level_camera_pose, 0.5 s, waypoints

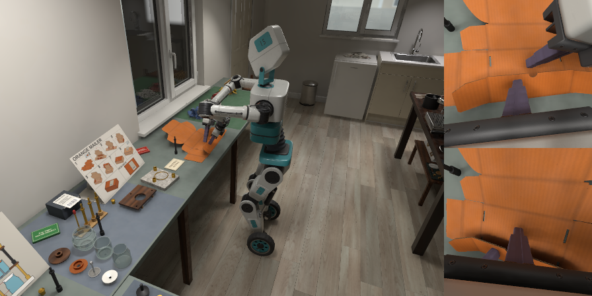R -114 1045 1872, -18 94 -30, 30 34 89, 0. L -73 1026 1809, -38 88 30, 32 -18 93, 0. Base. Camera 1064, 1 51 86, 100 -1 0
R471761718482594470530534589000 L482756702462588530532482593000 B500500500

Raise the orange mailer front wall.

R471761718483594470530534589000 L481761702464589528531483593000
